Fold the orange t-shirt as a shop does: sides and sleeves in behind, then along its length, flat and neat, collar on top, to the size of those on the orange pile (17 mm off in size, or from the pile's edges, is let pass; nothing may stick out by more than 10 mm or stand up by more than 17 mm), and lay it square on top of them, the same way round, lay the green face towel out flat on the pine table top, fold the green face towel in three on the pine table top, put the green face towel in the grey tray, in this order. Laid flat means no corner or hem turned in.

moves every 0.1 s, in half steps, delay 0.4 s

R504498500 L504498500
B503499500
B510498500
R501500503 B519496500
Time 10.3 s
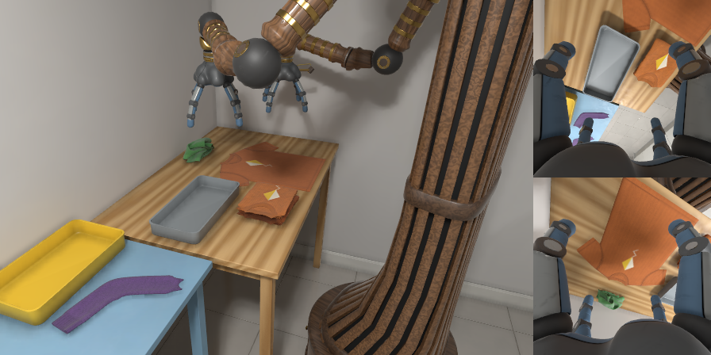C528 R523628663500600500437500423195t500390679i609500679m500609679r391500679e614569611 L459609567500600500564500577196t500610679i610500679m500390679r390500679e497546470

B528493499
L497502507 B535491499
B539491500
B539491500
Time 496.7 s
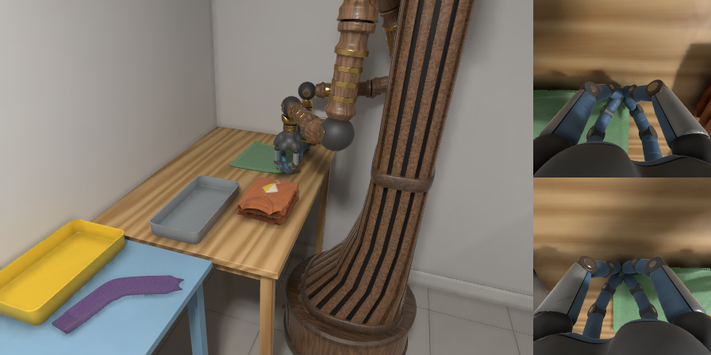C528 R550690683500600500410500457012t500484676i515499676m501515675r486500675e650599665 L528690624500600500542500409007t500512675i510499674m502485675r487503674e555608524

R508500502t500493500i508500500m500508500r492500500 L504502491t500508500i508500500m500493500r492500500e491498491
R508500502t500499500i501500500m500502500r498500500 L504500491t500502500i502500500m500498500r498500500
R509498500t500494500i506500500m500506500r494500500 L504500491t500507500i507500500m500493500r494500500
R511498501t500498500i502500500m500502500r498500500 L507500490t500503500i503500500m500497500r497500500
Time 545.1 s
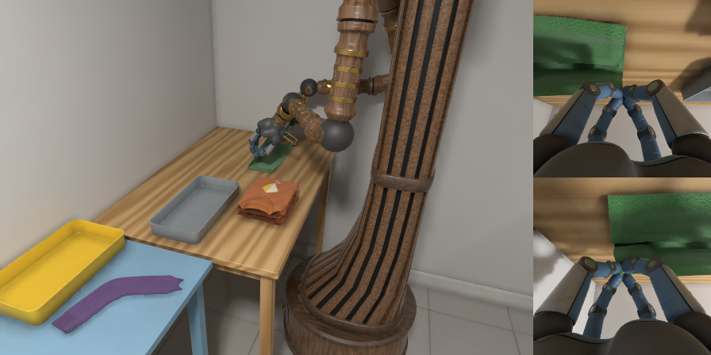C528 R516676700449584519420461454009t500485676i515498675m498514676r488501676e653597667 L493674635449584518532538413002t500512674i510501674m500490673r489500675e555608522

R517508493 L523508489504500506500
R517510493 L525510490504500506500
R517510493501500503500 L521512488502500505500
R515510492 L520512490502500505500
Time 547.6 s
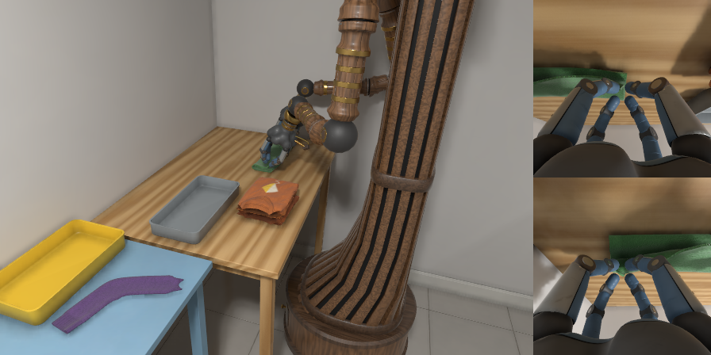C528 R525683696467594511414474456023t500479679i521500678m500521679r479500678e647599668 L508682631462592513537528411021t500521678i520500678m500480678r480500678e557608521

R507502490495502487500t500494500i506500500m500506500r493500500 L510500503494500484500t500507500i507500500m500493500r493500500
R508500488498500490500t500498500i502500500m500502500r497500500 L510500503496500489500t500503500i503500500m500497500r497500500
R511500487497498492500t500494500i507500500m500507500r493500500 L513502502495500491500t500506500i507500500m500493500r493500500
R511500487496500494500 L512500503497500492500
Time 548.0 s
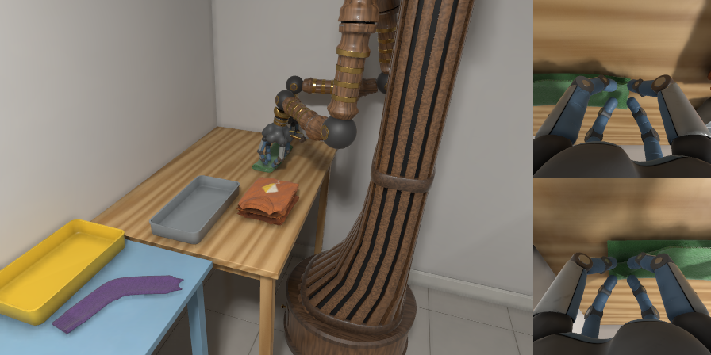C528 R526684694487599504410490457036t500472679i527500679m500528679r473500679e636604667 L510683633485599506541512410035t500527679i527500679m500473678r473500679e559609531

R509500491500500496500t500496500 L508500502
R504498495501500498500
hold
hold
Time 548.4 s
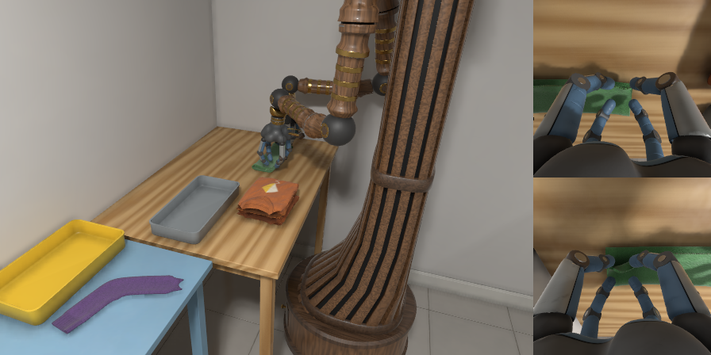C528 R528685692495600501410496457045t500467679i532500679m500532679r467500678e632605667 L513684633495600502542504409046t500533679i533500679m500467678r467500679e560609537

hold
R504500495t500495500i505500500m500505500r495500500 L503496499t500506500i506500500m500494500r494500500
R510500494t500489500i511500500m500511500r489500500 L505494498498500499500t500511500i511500500m500489500r489500500
R512500493499500497500 L507494499499500497500
R513498491 L509494500i506500500
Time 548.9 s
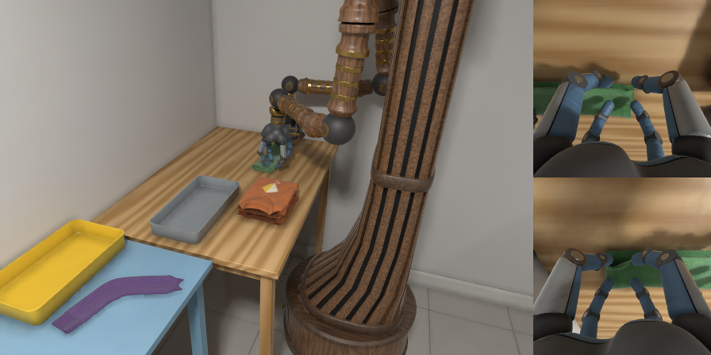C528 R529685691497600501409498458053t500464679i536500679m500537679r464500679e632605666 L514684634497600501542503409053t500536679i537500679m500463678r463500679e560609538

R516498490499500497500 L511492501499498497500r498500500
R519498487 L511492501
R522498486 L510490503499500497500
R523496484 L512490503499500497500
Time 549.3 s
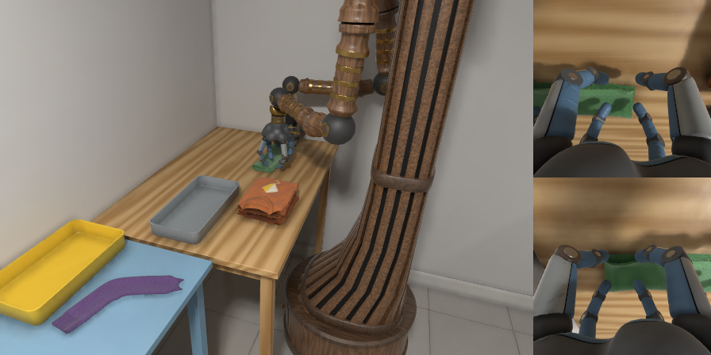C528 R531685690498600500409499458073t500453679i546500679m500546679r454500679e633604667 L515683634498600501542502409073t500546679i546500679m500454678r454500679e560609539

R521494484 L512488503
R519492485 L512488503
R511488487 L510488503
R505486489 L509490504
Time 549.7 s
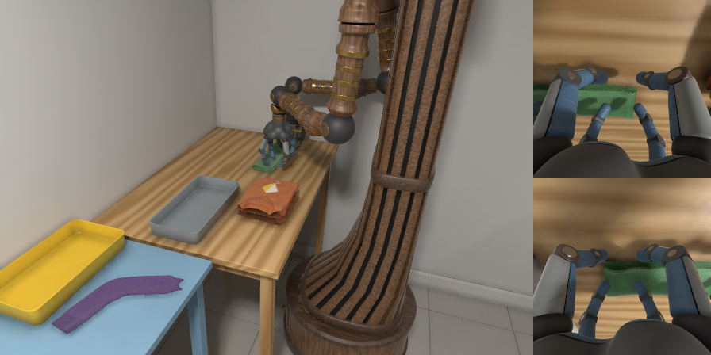C528 R535685688499600500409499458075t500453679i547500679m500547679r453500679e636603667 L517681635500600500542500409075t500547679i547500679m500453678r453500679e560609540

R503484490 L509490504
R503482490 L510490503
R500482491 L510492503
R500480491 L510492503
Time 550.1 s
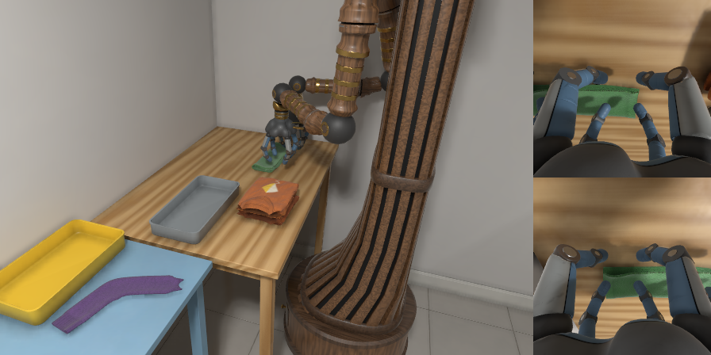C528 R538683685499600500409499458075t500453679i547500679m500547679r453500679e641602668 L519679636500600500543500410075t500547679i547500679m500453678r453500679e560609540

R499482493 L507492503
R501486494 L504494502
R500490496
hold
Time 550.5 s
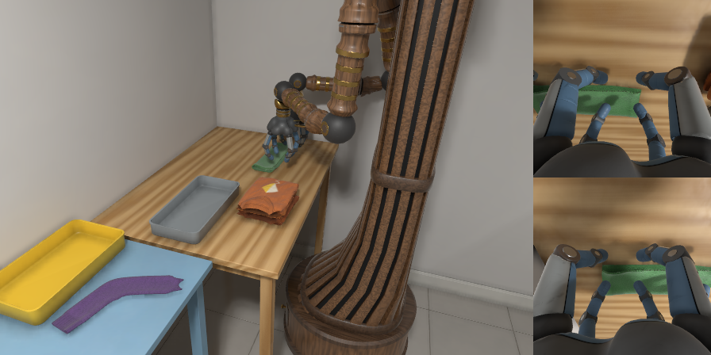C528 R538680684499600500409499458075t500453679i547500679m500548679r453500679e641602668 L521678637500600500543500410075t500547679i547500679m500453678r453500679e560609541

hold
hold
hold
hold
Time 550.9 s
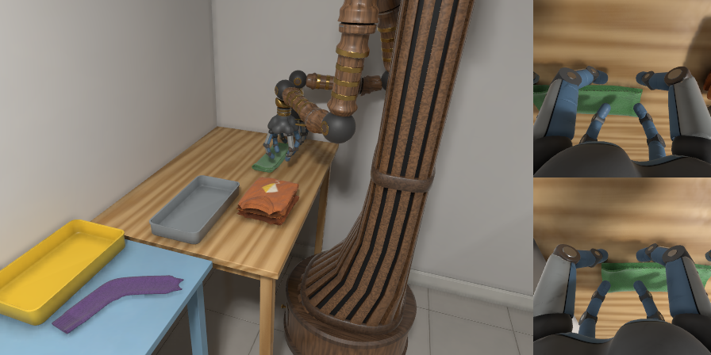C528 R538677683499600500409499458075t500453679i547500679m500548679r453500679e641602668 L522677638500600500543500410075t500547679i547500679m500453678r453500679e560609541

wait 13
R500498504t500506500i495500500m500494500r504500500 L496500494t500495500i495500500m500504500r505500500
R498500513501500503500 L493500488501500503500
R498500517503500504500i495500500r504500500 L487500485502500505500m500504500
R500500518503500504500t500502499i498500499m500497499 L484500483502500505500t500499500i499500500m499500500r501500500
R501502521502500505500t500505498i493500498m500493497r507500498 L483502481502500505500t500496499i494500499m500505499r505500499
R499504524504500506500t500501500i499500500m500499500r502500500e511496510 L483506481502500505500t500499500i498500500m500501500r502500500
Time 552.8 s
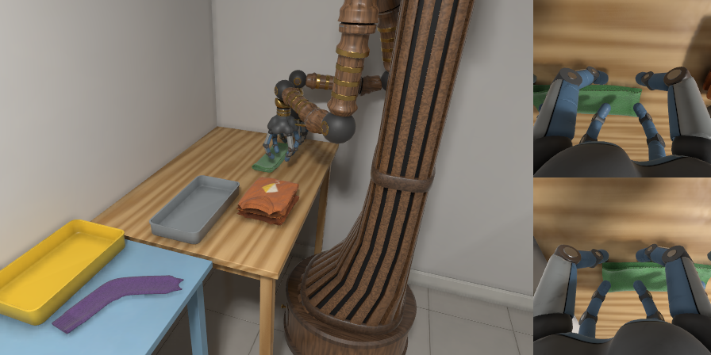C528 R538677684499600500409499458070t500456679i545500679m500545679r454500679e641602668 L521677637500600500543500410071t500545679i545500679m500454678r455500679e560609541

R499506524504500506500t500499501m500501501 L483508481504500506500t500498499i496500499m500504499r504500499
R500508522504500506500 L483508481504500506500t500494498i491500497m500509497r509500497
R499508520503500508500 L485510481503500508500t500501501i501500501m500500501r499500501
R500510518503500508500 L485510484503500508500
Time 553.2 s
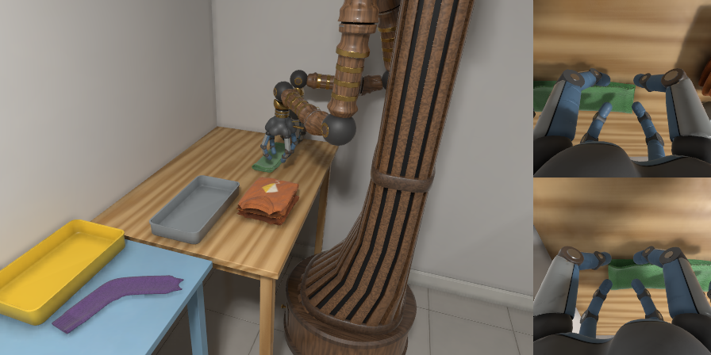C528 R537678689496600501409497458058t500461678i540500678m500539678r460500678e642601668 L517677634496600501543503410063t500541678i541500678m500458678r459500678e560609537

R501512516504500506500 L489512486503500508500
R499512511504500506500 L490514489504500506500
R498514508503500508500 L492518489502500505500i501500500r499500500e492498485
R499520506 L494520490502500505500
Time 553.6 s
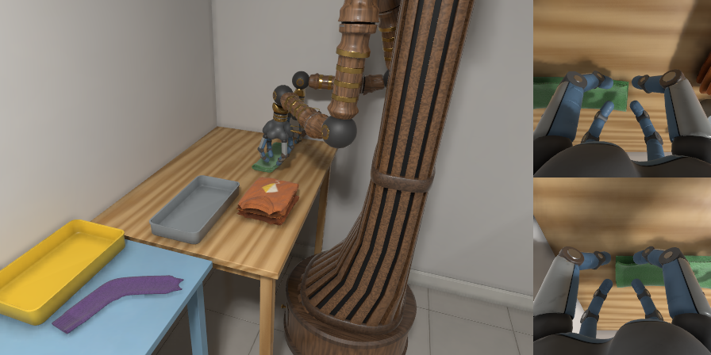C528 R537680694491600503410493457062t500459679i541500679m500541679r459500678e644600670 L513680630490599503542507410058t500539678i537500678m500462678r463500678e559609532

R500522504502500505500 L496522494502502505500
R500522504 L496522494502500505500
R502520501 L498520495
R501516498501500503500 L501518498
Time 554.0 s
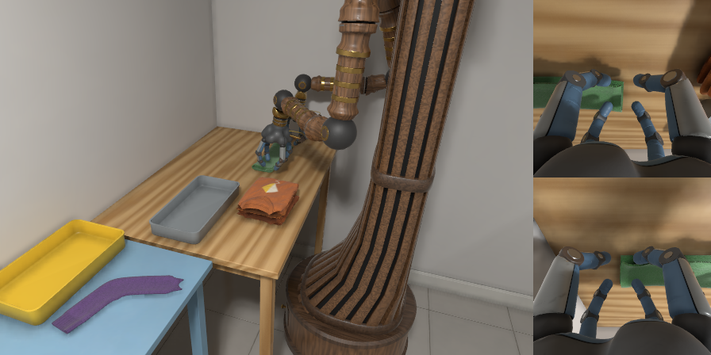C528 R536683697486599505410490457062t500459679i541500679m500541679r459500678e646600670 L510683628486599505542510410063t500541679i541500679m500459679r459500679e558609528

R501512498 L501514498
R503510499 L501510498
R501504498 L501506498
hold
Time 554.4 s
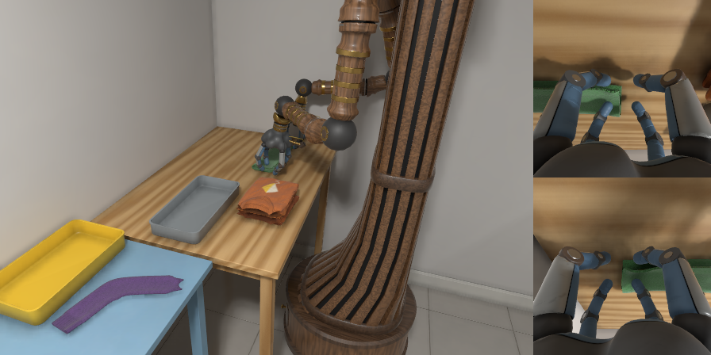C528 R536688698484599506410488457062t500459679i541500679m500541679r459500678e646600670 L510688628483598506541512410063t500541679i541500679m500459679r459500679e558609527

hold
R499500497502500501500t500502499i499500500m500498499r501500500 L500500500502500501500t500498499i497500499m500503499r503500499
R497502496t500505498i494500498m500493497r506500498 L499500502t500494498i492500497m500508497r508500497
R498502495501500503500t500504500i496500500m500496500r504500500 L499500502503500504500t500491496i487500495m500513495r513500495
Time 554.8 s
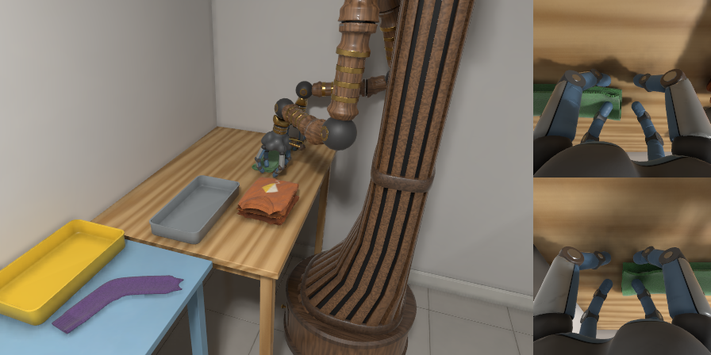C528 R536690698483598506411487457062t500459679i541500679m500541679r459500678e646600669 L510690628483598506541512410063t500541679i541500679m500459679r459500679e558609527

R498500495503500504500t500502499i497500499m500497499r503500499 L501500503t500493497m500511496
R498498495503500504500t500505499i493500498m500492498r507500498 L502500501501502503500t500502502i504500503m500497503r496500503
R498500495t500506498i491500497m500490497r509500497 L501498503501502503500t500502503i503500504m500497504r497500504
R498500495501500503500t500509497i487500495m500487495r512500495 L499498502503500504500m500498503
R497498496502500505500t500497502i504500503m500504503r496500503 L499498502502500505500t500497501i497500501m500503501r503500501
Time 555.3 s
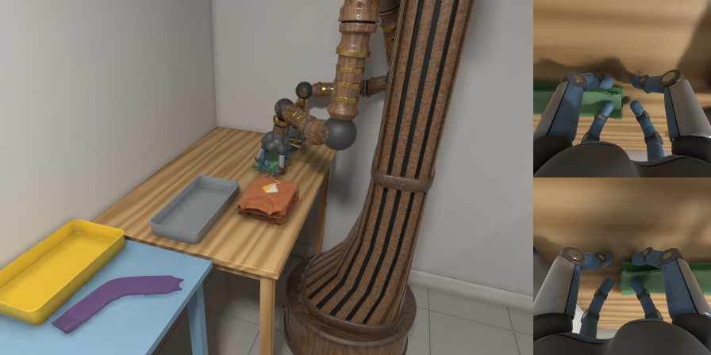C528 R535691698482598507411487457054t500463678i537500678m500537677r463500678e647600669 L509691629482598507541514410050t500535677i534500676m500466676r466500676e558609527

R497498496502500505500t500499503i503500504m500503504r497500504 L499500502t500496500i496500500r504500500
R498498495t500499503i503500504m500503504 L501500503503500504500t500496500i495500500m500504500r505500500
R498500495502500505500t500502501i497500501m500498501r502500501 L501500503502498505500t500496500
R496502494t500504500i495500500m500496500r504500500 L499500502502500505500t500498499i496500498m500504498r504500498
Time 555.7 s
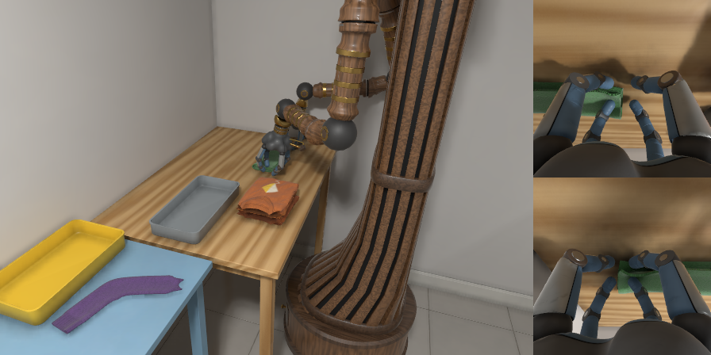C528 R535691697481598508411486457042t500468676i530500676m500530676r470500676e647599669 L509690629480598508540515410050t500536678i534500679m500466678r466500679e558609526

R496502494502500505500t500504500i495500500m500496500r505500500 L499500502502500505500t500494498i490500496m500510496r509500496
R496502494501500507500t500504500i495500500m500496500r505500500 L499500502502500505500t500493497i488500495m500511495r511500495
R496502494503500508500t500503500i496500500m500496500r505500500 L502502501504500506500t500501502i501500502m500498502r498500502
R498502495503500508500t500501500i497500499m500497499r503500499 L502502501504500506500t500500502i500499502m501498503r498500503
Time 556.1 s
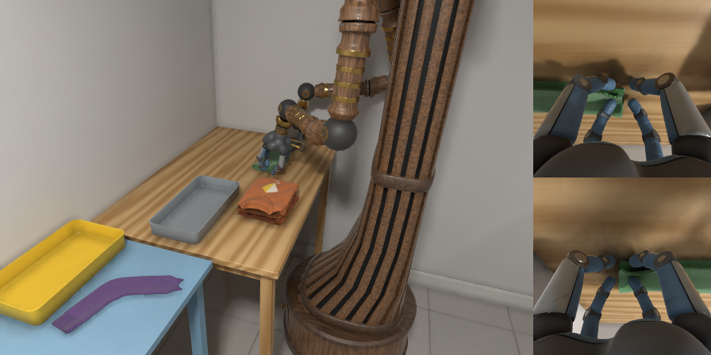C528 R534691697477597509411483457040t500470678i531500679m500530679r468500679e649598669 L509690630477597509540518410040t500530678i529500679m500470679r471500679e558609526

R498502495503500508500t500505498i490500496m500491496r510500496 L502500501503500508500t500499502m501498503r498500503
R497502496503500508500t500510495i484500492m501485492r516500492 L499502502503500508500t500497501i497500501m501502501r503500501
R497502496502500505500t500510495i485500492m501485492r515500492 L499502502502500505500t500496501i496500501m500504501r504500501
R497500496502500505500t500505498i492501496m500490496r508501496 L499502502503500504500t500497500i496500500m500504500r504500500
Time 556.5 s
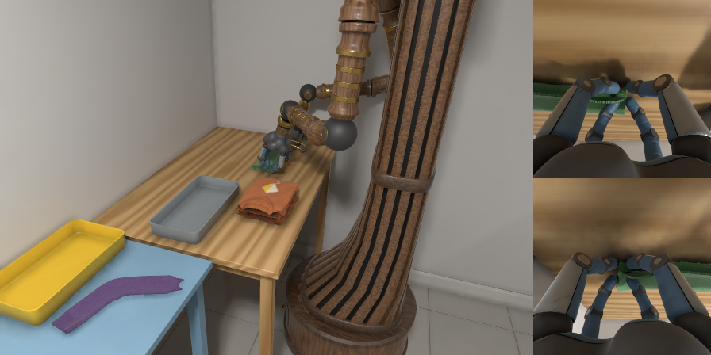C528 R533691696473596511412480456030t500475678i525500679m500525678r474500679e651598669 L508691631473596510539521410027t500525677i521501676m499478676r479500676e558609525

R499500497501500503500t500499501i498501499m501497499r499502501 L499502502t500499500i497500499m500503499r503500499
Rt500498502i500501501m501499500r497502502 Lt500494497i490500495m500510495r510500495
Rt500499501i499501500m501498499r498502501 Lt500491496i484499492m500515492r516500492
Rm501497499 Lt500491496
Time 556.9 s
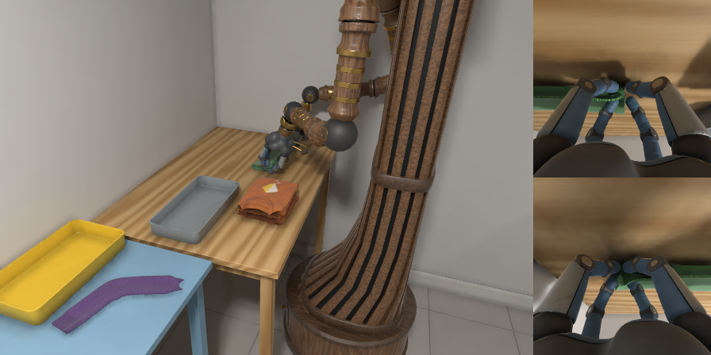C528 R532691696468594512413476456017t500482675i516499675m499518675r484498674e653597668 L508691632468594512538524411027t500522678i523500679m500476679r477500679e558609525

Rt500501500i497501499m501495499r502501500 Lt500498499i494499497m501506497r504500498
Lt500501500i497498498m502504498r502500499
Rm501495498
Rt500503499i494501498m501493497r504501499 Lt500499500i496498498
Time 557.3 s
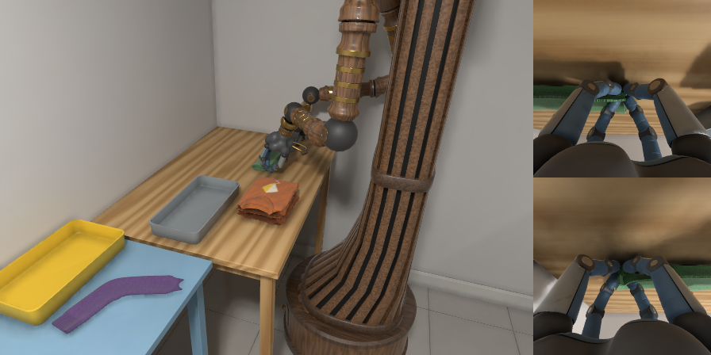C528 R532691696467594512414475456018t500481676i517499676m499519676r483499675e653597668 L508691633467594513538525411013t500516676i515501677m499483677r486500676e558609524

Rt500505498i492501496m500491495r505501497
Rt500503498i494501497m501493496r504501498
Rt500502499i496501498m501495497r502501499
Rt500503499i494501497m501493497r503501499
Rt500501500i497501499m501496498r501501500
hold
Rt500503499i495501498m501493497r503501499
R499496497t500504498i493501496m501491496r505501498 L501496498
R499490497t500505497i491501495m501489495r507501497 L499492497
R498486499499500497500t500504498i493501496m501491496r505501498 L498488499498500499500
R498486499t500501500i496501499m501495498r501501500 L498486499
R496484500 L497482501499500497500
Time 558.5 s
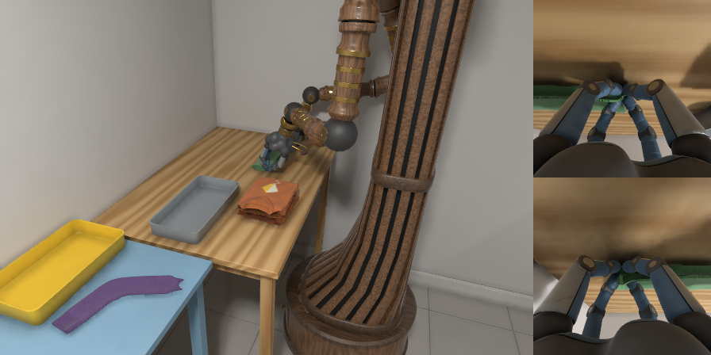C528 R532691696467594512414475456016t500482677i516499677m499518677r485499675e653597668 L508691633467594513538525411013t500515676i515502677m498483677r487500676e558609524

R496480500499500497500t500501500 L496482498
R496480500r502501499 L494482499499500497500
R493480501499500497500t500502499i495501497m500494497 L494482499
R493480501499500497500 L493482501499498497500
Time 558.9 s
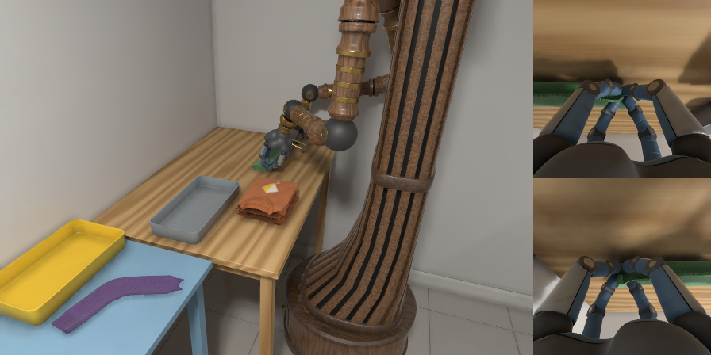C528 R531689696468594512413476456015t500483677i517498677m500517678r485499676e653597668 L507688633468594512538524411013t500515676i515502677m498483677r487500676e558609525

R493480501499500497500 L492482503497498496500
R492482503499500497500 L492482503497500496500
R490484502500500496500 L493484501
R490486502500500496500 L492486498499500497500
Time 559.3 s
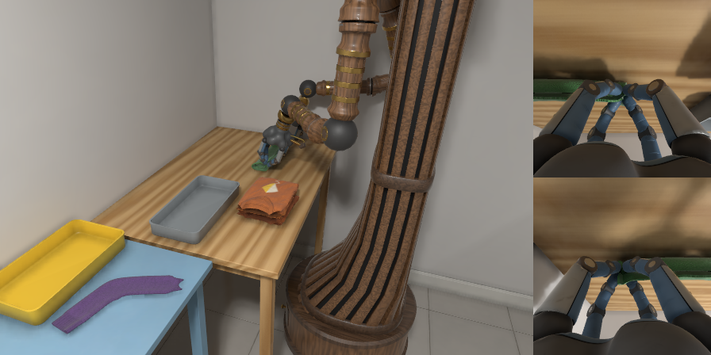C528 R530684696470595511413477456014t500483677i516498677m499518678r485499676e651598668 L506684633470595511539523411013t500515677i515502677m498483677r487500676e558609526

R491486500499500497500 L491486500
R493488501 L493488501
R495490502 L496492500499500497500
R498494499501500498500 L498494499
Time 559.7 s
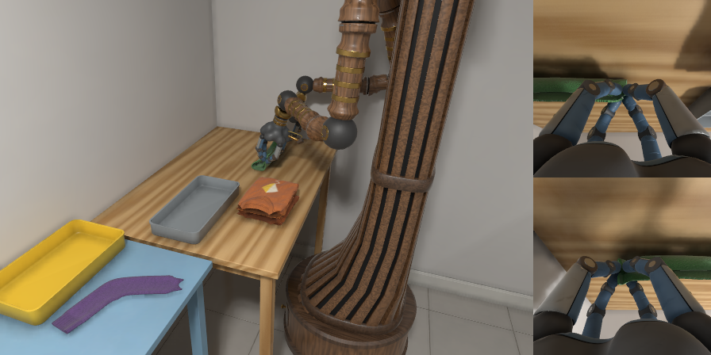C528 R528681697473596510412480456014t500483677i516498677m499517678r485499676e648599668 L504681634472596510539520410013t500515677i515502677m499483677r487500676e559609529

L500498500500500500500
L501500498
hold
hold
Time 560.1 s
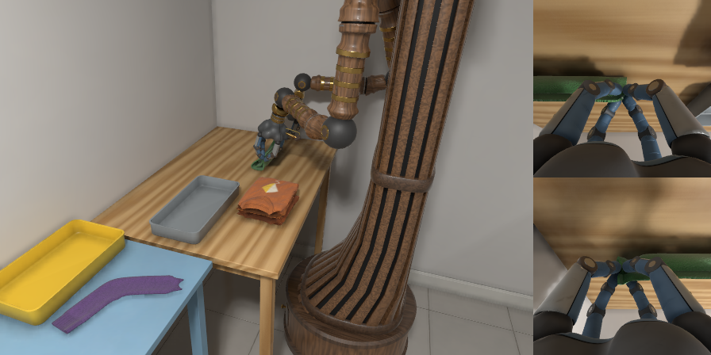C528 R526679698474596510412480457014t500483677i516498677m499517678r485499676e646600668 L503679634474596509540519410013t500515677i515502677m499483677r487500676e559609531

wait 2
R496486500498500499500 L496486500
R488472501e485504504 L490472502
R484466501e480506504 L486466502501500498500
R483466503499502497500e476508499 L485466499499500497500
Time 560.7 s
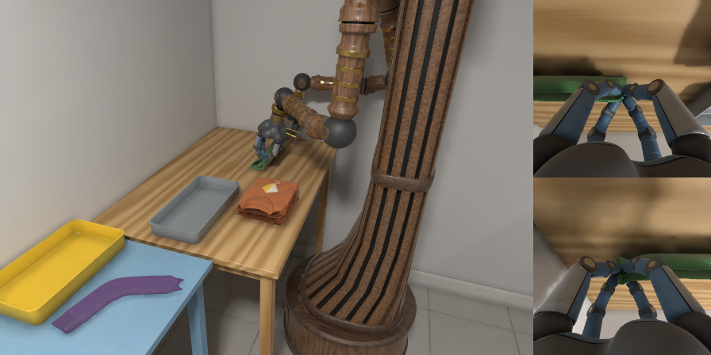C528 R526679698474596510412481456014t500483677i516498677m499517678r485499676e645600668 L503679634474596509540519410013t500515677i515502677m499483677r487500676e559609531

R481464502e470510497 L482464500499500497500
R479462501499500497500 L482462500499500497500
R480464499499500497500 L481464498499500497500
R478466496499500497500 L478466496
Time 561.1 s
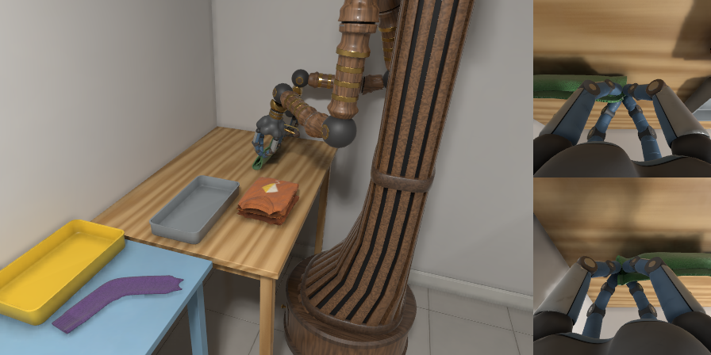C528 R524674698475596509412481457014t500483677i516498677m499517678r485499676e643601669 L501674635475596509540519410013t500515677i515502677m499483677r487500676e559609533

R475468488 L475468488499500497500
R471466477499500497500 L471468477
R466468464 L465468463
R463470453501500498500 L461470452498500499500
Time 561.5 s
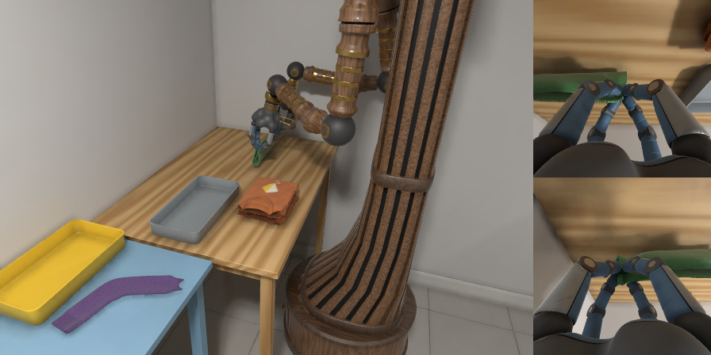C528 R520667699477597508411482457014t500483677i516498677m499517678r485499676e636603667 L497667636477597509540518410013t500515677i515502677m499483677r487500676e559609537

R459472447501500498500 L460474445499500497500
R459476442499500497500 L459478442499500497500
R461484443 L461484443
R461490443499500497500 L462490444
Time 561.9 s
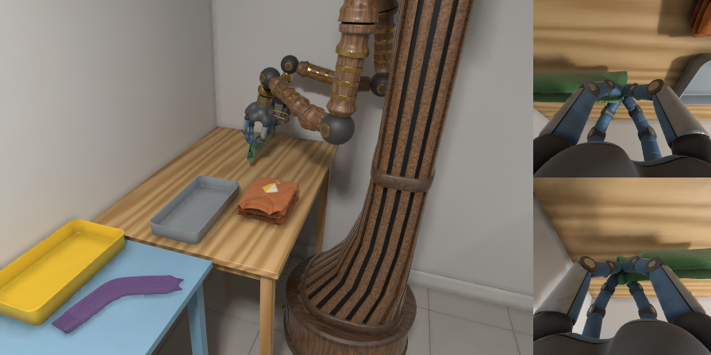C528 R513660694478597507411483458014t500483677i516498677m499517678r485499676e628606665 L490659631478597508540517410013t500515677i515502677m499483677r487500676e559609538

R463492442 L463494442498498499500e493500479
R464494441 L463496442e493500479
R462496440 L463496442500500500500e498500481
R461496439 L461496437
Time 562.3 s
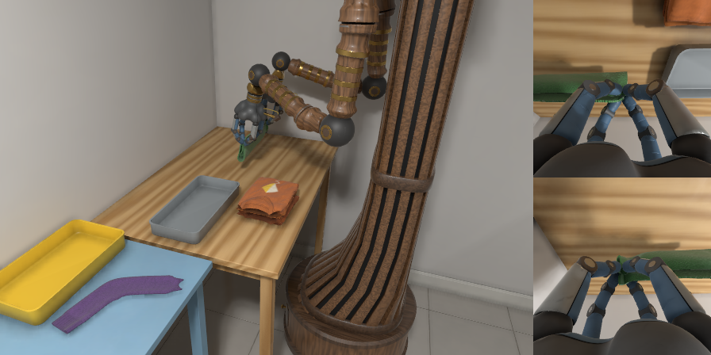C528 R503655682480598507411485458014t500483677i516498677m499517678r485499676e618608662 L480655619480598508540515410013t500515677i515502677m499483677r487500676e558609534

R462496435 L462496435
R463496433 L463496433
R463496433 L463496433
R463496433 L461496433
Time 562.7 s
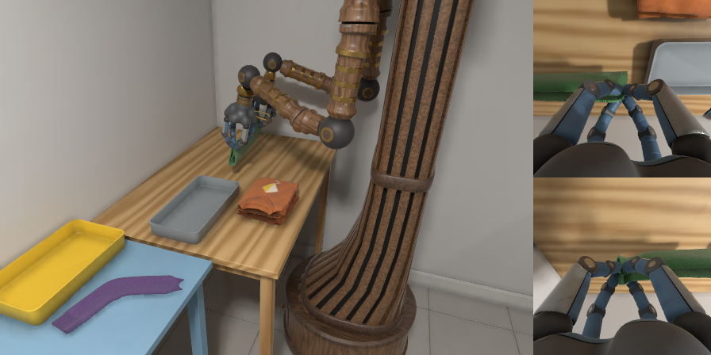C528 R495654669481598507411485458014t500483677i516498677m499517678r485499676e609609658 L472654606481598507541515410013t500515677i515502677m499483677r487500676e557609529

R463496433 L463498433
R463496433 L465498434
R465498434 L464498432
R466498433 L465498434e496500500
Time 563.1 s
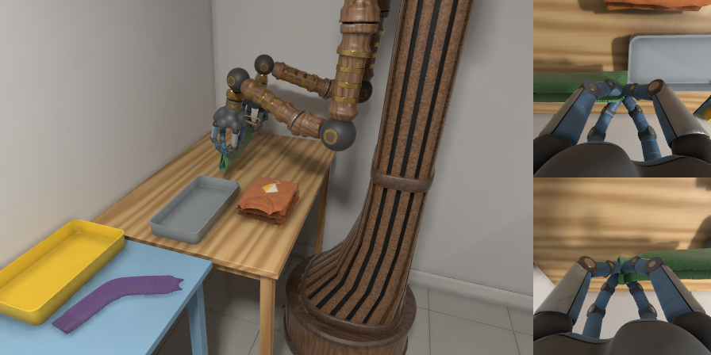C528 R486653655481598507411485458014t500483677i516498677m499517678r485499676e601609652 L463653592481598507541515410013t500515677i515502677m499483677r487500676e558609525

R467496435 L467498435
R467496435 L467498435
R468498438499500502500 L468498438i494498497m501505498r503500499
R470500439t500502499i494502497m501493497r503501499 L470498439t500497499i493498497m501507497r505500498
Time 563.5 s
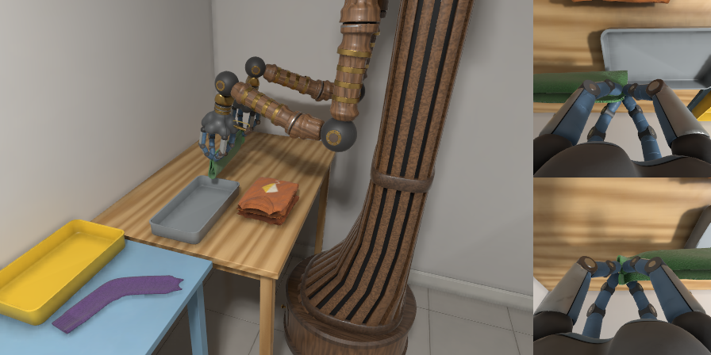C528 R478653642481598507411486458014t500484677i516498677m499517678r485499676e591609646 L456653578481598508541515410013t500515677i515502677m499483677r487500676e558609524

R470500439t500503499i492502497m501491496r505501498e465488461 L470498439t500496498i491498495m501509496r507500497
R471498440t500502499i494502497m501493497r503501499 L471498440t500495497i489498494m501511494r509500495
R473500440t500503499i492502496m500491496r505501498 L472500442t500494496i487498493m501513493r510500494
R473500445t500505498i490502495m500489495r507501497 L474500443t500493496i486498492m502514492r512500493
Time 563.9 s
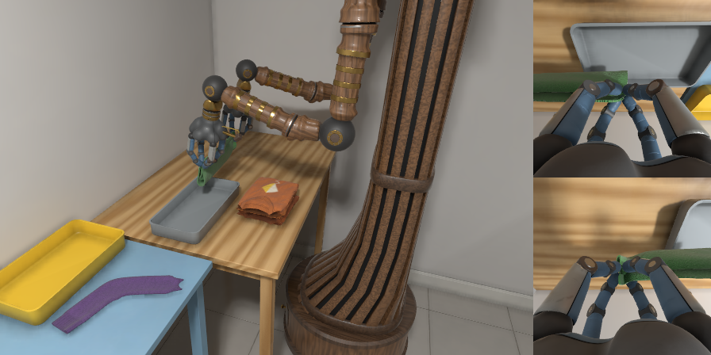C528 R469653625481598507411485458014t500484677i516498677m499517678r485499676e583607640 L446653562481598508541515410013t500515677i515502677m499483677r487500676e557609527

R475500446t500506497i488502493m500487493r509501495 L475500446
R476500448t500507496i486502492m500486492r510501494 L475500446r511501494
R478500449t500507496i484502491m500484491r512501493 L476500448e460488561
R479502452 L479500452e460486550
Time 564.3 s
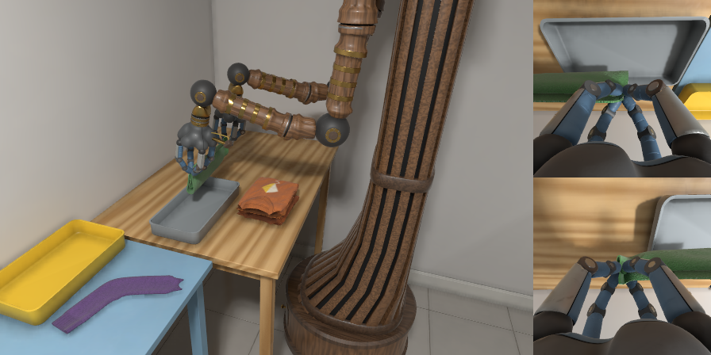C528 R462653611481598507411485458013t500484677i516498678m500517678r486499676e575604632 L439653548481598508541515410010t500514676i513502676m498484677r488499675e554609537

R480502455 L481500457
R480500459 L482502458t500495498i490498495m502510495r508501496
R482504463 L482504463t500499500i496497498m502505498r503501499
R486508464 L483508465t500500501i497498498m502504498r501501499
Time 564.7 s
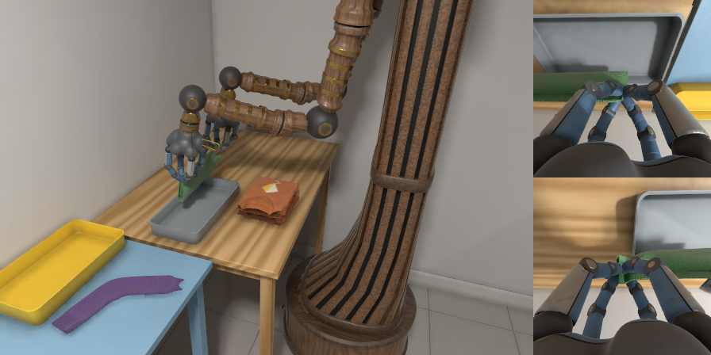C528 R456654599481598507411485458009t500487675i516498677m500516678r487498675e568601625 L433654536481598508541515410009t500513676i512502676m498485676r489499675e547607550

R488510470 L486510469t500499500r502501499
R489510472 L489512472i496497498
R490512475 L489512477m501505498r503501499
R491510478t500504498i487502493m500487493r508502495 L493510479
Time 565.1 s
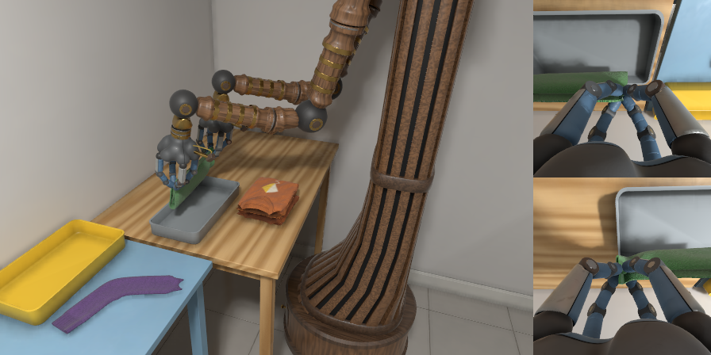C528 R451655589481598507411485458008t500488675i515498677m500516678r488498675e563597620 L428655526481598508541515410010t500514676i512503677m498484677r488499675e539605555

R496506489t500505498i486502492m500486492r510502495 L497504488
Rt500501499i491502495m500491495r505502497 Li495498498
Rt500499500i494502497m500494497r502502499
Lt500498499
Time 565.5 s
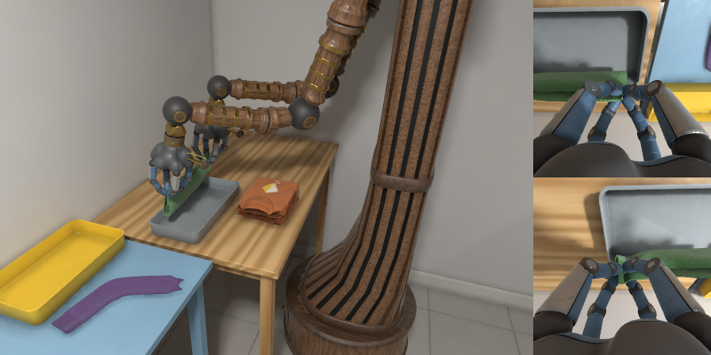C528 R448658582480598507411485458008t500487675i515498677m500516678r488498675e559594616 L425658519481598508541515410011t500514677i513502677m499484677r488499676e533603556

hold
hold
R504498502 L504498502
L505496504
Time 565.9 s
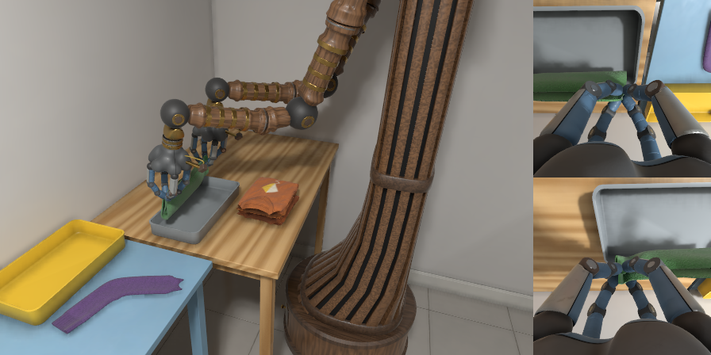C528 R447659581480598507411485458009t500487676i516498678m499516678r487498676e558593615 L424659518480598507541515410011t500514677i513502677m499484677r488499676e532603556

L505496504
R503496504
hold
hold
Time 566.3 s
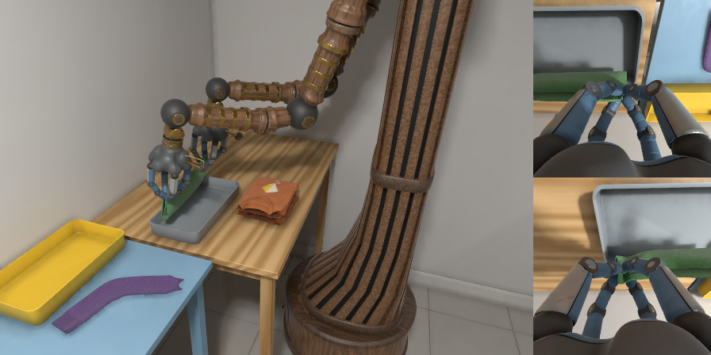C528 R447659581480598507411485458010t500486676i516498678m499516678r486498676e558593615 L424659518480598507541515410011t500514677i513502677m498484677r488499676e533603556

hold
hold
hold
hold
